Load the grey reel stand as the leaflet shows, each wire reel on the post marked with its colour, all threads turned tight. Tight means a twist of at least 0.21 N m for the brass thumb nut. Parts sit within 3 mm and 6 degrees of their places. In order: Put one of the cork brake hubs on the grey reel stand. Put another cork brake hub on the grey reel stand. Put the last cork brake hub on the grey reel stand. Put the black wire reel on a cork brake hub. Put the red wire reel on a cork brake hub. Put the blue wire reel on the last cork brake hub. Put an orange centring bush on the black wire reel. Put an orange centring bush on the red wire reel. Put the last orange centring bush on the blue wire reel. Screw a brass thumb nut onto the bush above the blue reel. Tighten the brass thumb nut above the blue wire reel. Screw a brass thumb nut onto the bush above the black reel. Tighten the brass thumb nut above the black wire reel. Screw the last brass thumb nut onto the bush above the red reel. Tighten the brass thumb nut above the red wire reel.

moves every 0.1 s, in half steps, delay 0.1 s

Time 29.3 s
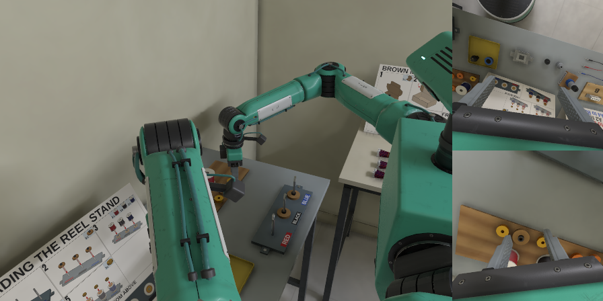C534 R498690498501600499509499400055e582621534 L477621354500600500463500407110e503582266

R464520526
R484516512
hold
hold
R502498499501500502500
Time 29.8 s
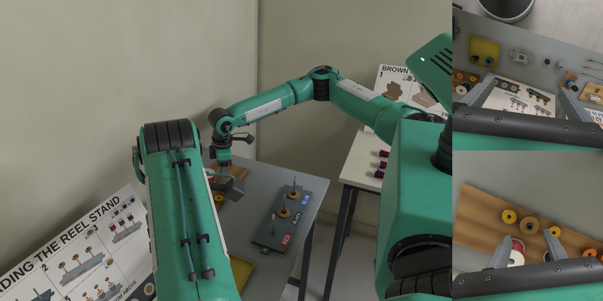C534 R493693501500600499511499401055e578622532 L477621354500600500463500407110e503582266

R502498499501502502500
R502498499500516500500
R502500499500530500500
R502500499500538500500
R502500499500538500500
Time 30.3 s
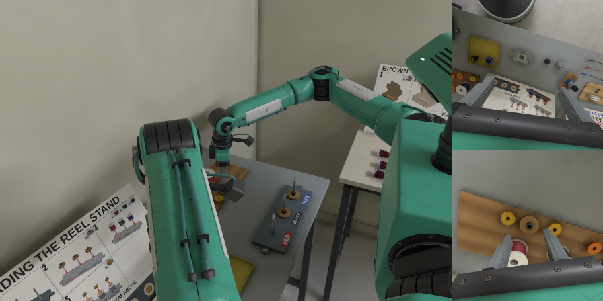C534 R492694501500600500493500400055e578622532 L477621354500600500463500407110e503582266

R502498499500538500500
R502498499500538500500
R502498499500538500500
R502498499500538500500e496496498
R502498499500538500500
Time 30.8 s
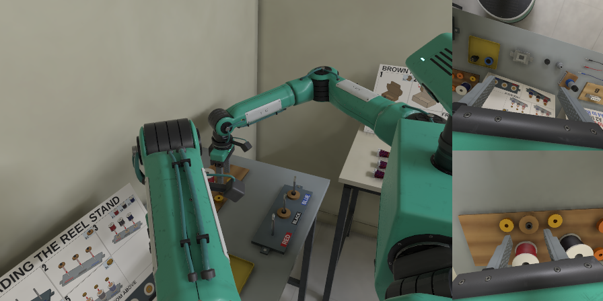C534 R492694501500600500459500409055e578622532 L477621354500600500463500407110e503582266

R502498499500536500500
R503500500500536500500
R503498500498536501500
R502498499498530501500
R502498499500522500500
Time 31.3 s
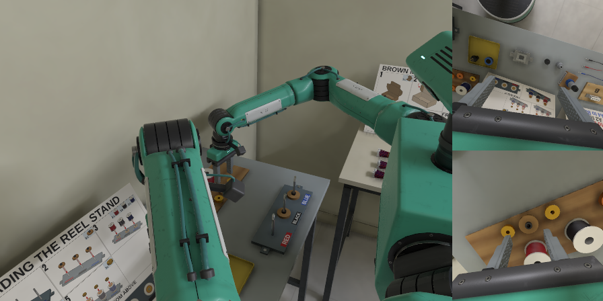C534 R492694501500600500432500427055e578622532 L477621354500600500463500407110e503581266

R502498499500516500500
R502498499500514500500
R502498499500514500500
R502498499500512500500
R503500500500512500500
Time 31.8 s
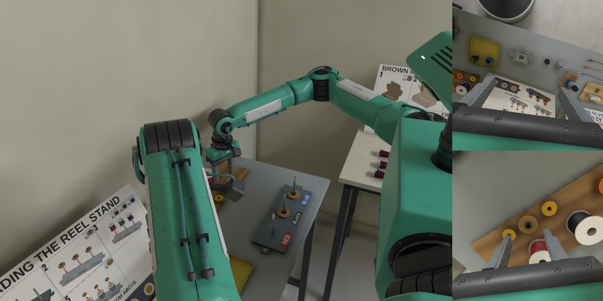C534 R492694501500600500423500437055e578623532 L477621354500600500463500407110e503581266

R503500500500514500500
R502498499501514502500
R502498499501512502500
R502498499500512500500
R503498500500514500500
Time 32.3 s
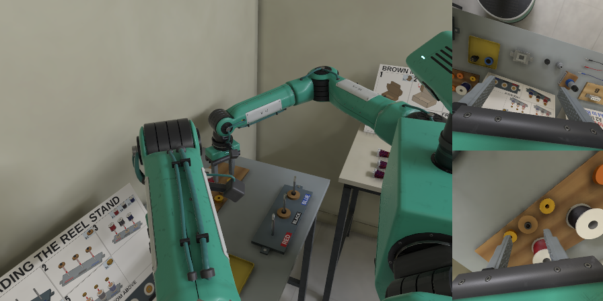C534 R492694501500600500416500446055e578623532 L477621354500600500463500407110e503581266

R502498499500514500500
R502498499500512500500
R502498499500512500500
R503498500500514500500e497496500
R503500500500514500500
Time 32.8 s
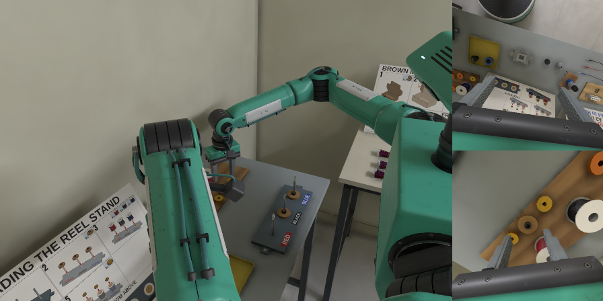C534 R492694501500600500410500457055e578622532 L477621354500600500463500407110e503581266

R502498499500512500500
R502498499500512500500
R502498499500514500500
R502498499500514500500
R502498499500512500500
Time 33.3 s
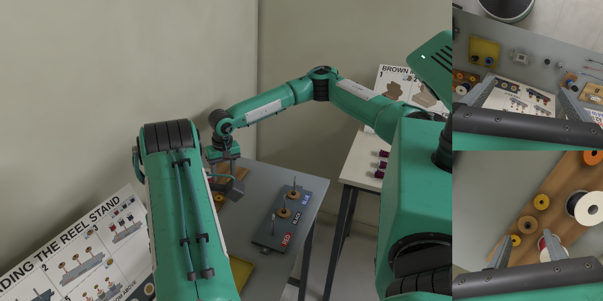C534 R492694500500600500405500469055e578622532 L477621354500600500463500407110e503581266

R502500499
R500504497
R500514497
R502526499
R503542500
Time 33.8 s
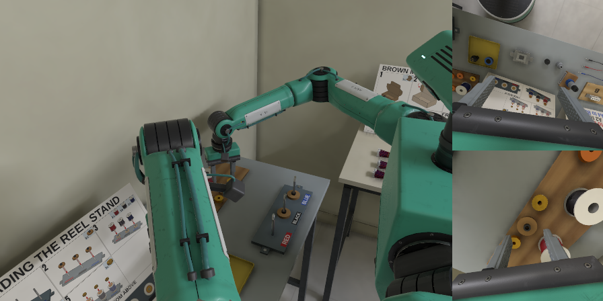C534 R492697500500600500404500471055e577624532 L477621354500600500463500407110e503581266

R503552500
R503548500
R503534500
R502518499
R502508499
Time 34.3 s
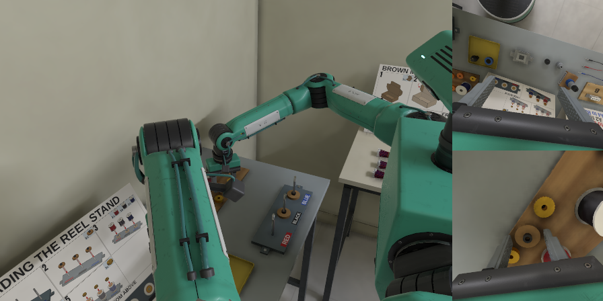C534 R492708500500600500404500471055e576629531 L477621354500600500463500407110e503581266

hold
R502498499
R502498499498500501475
hold
hold
hold
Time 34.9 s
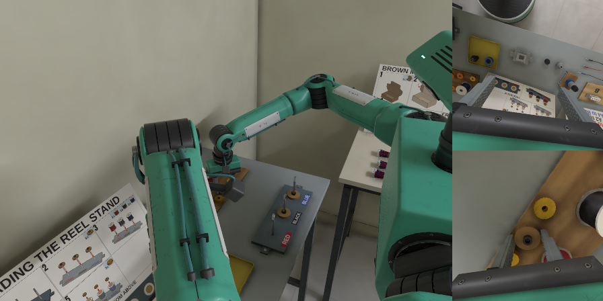C534 R492708500500600500404500471043e576629531 L477621354500600500463500407110e503581266

R502494499
R502480499
R503460498e501478502
R510436490500496500500
R517422479502490499500
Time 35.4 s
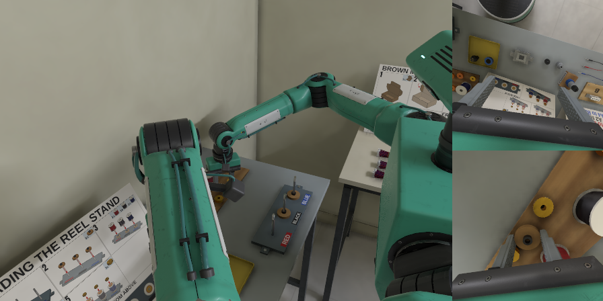C534 R492703500500600500404500471043e577625532 L477621354500600500463500407110e503581266

R529432462502478499500
R538450448500468500500
R543470438500464500500
R545478434500464500500
R547484430499464498500
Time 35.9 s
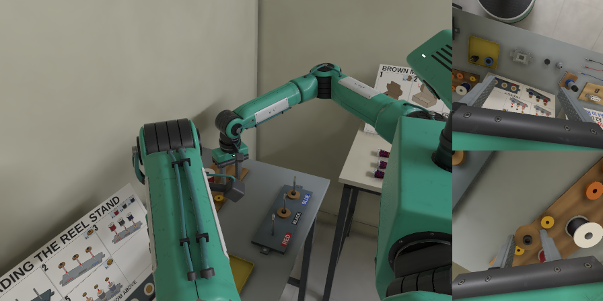C534 R501689487500600501414500448043e580620533 L477621354500600500463500407110e503581266

R547484430499464498500e496486498
R548484432500462500500
R547484433500462500500
R547484430499464498500
R545484431499464498500
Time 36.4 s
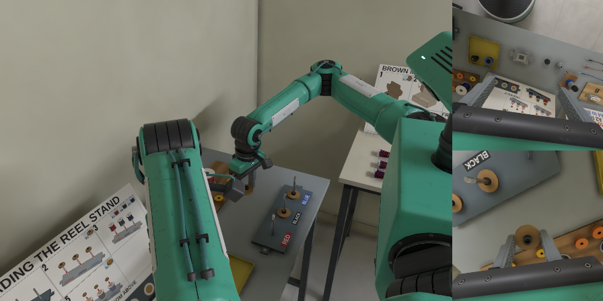C534 R513685469500600500437500423043e579617532 L477621354500600500463500407110e503581266

R547484433500462500500
R548484432500464500500
R548486432500466500500
R545490434499470498500e468492485
R536500449499482498500e471494482
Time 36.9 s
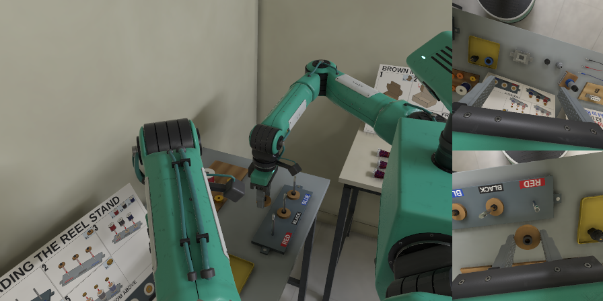C534 R525682452499600501465500406043e572616529 L477621354500600500463500407110e503581266

R526510465
R514510482
R505500493498500501500
hold
R504498502
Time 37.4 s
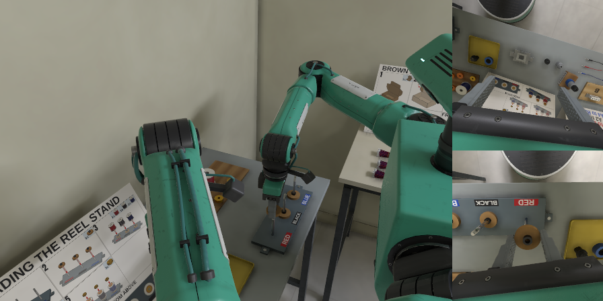C534 R529683445500600500470500405043e569616527 L477621354500600500463500407110e503582266

R501500502
R501506502
R501514504
R501514504
R502510503
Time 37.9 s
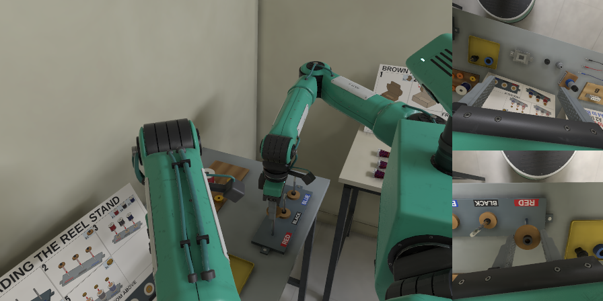C534 R529685445500600500470500405043e569617528 L477621354500600500463500407110e503582266

R503508500
R502508499
hold
hold
hold
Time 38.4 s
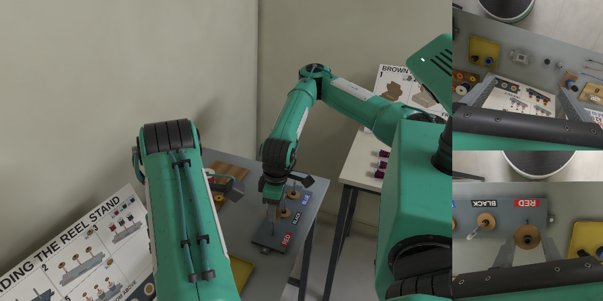C534 R529687446500600500470500405043e569618528 L477621354500600500463500407110e503582266

R503518500
R503540500
R503566500
R503578500
R504570499
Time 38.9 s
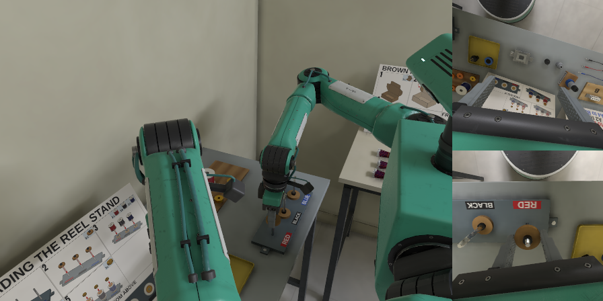C534 R529697445500600500470500405043e568626527 L477621354500600500463500407110e503582266

R503550500
R503528500e496512495
R503512500e496498498
R503504500e498500497
hold
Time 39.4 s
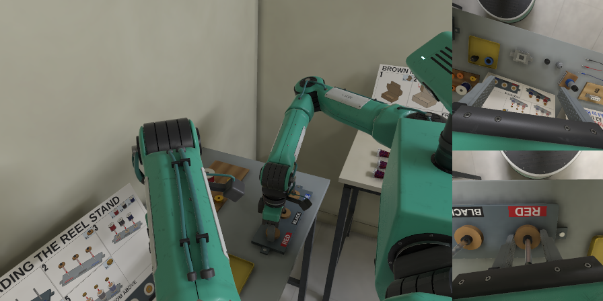C534 R529707446499600500470500405043e568629527 L477621354500600500463500407110e503582266

hold
hold
R503498500500500500515
hold
hold
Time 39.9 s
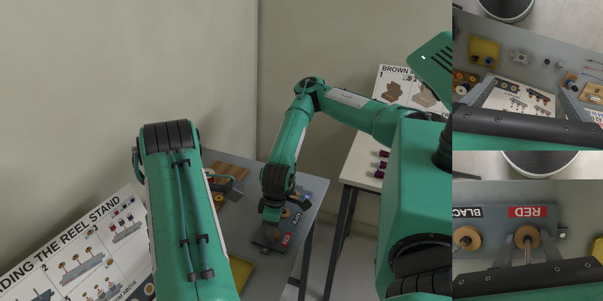C534 R529707446500600500470500405058e568629527 L477621354500600500463500407110e503581266

hold
R502496499
R503480500
R501456502500500500512
R497426502
R491406507
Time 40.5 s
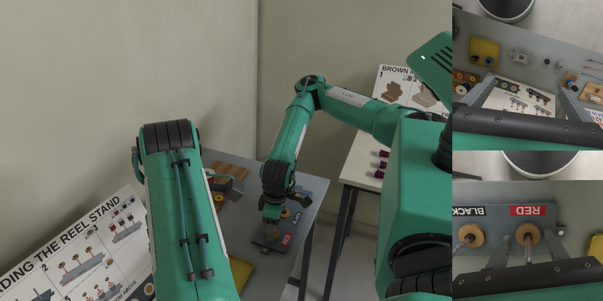C534 R529701446500600500470500405070e568625527 L477621354500600500463500407110e503581266

R466416524
R439440542
R421472554e503480500
R410494560e492492496 Le497500502
R407504563e487504493
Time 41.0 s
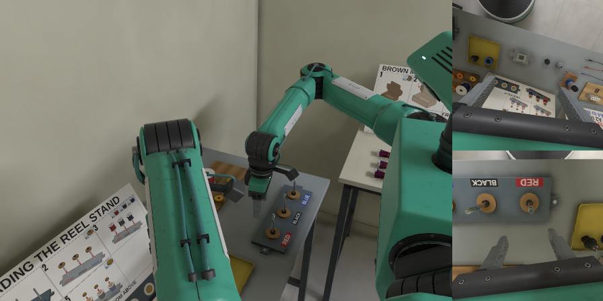C534 R515686455500600500470500405070e570618528 L477621354500600500463500407110e503582266

R408506561e483504491
R410508560501498502500
R408506561
R408506561
R408508561
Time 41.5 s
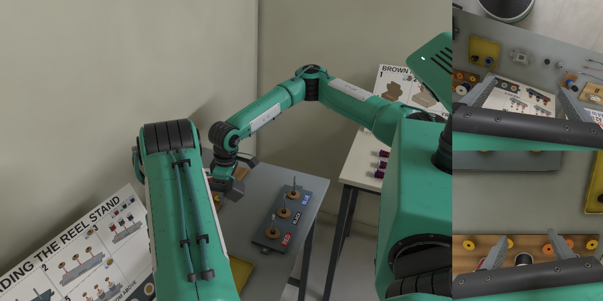C534 R490687472500600500471500404070e564619524 L477621354500600500463500407110e503582266

R412508559
R419512556
R441518541
R463522527
R483514514
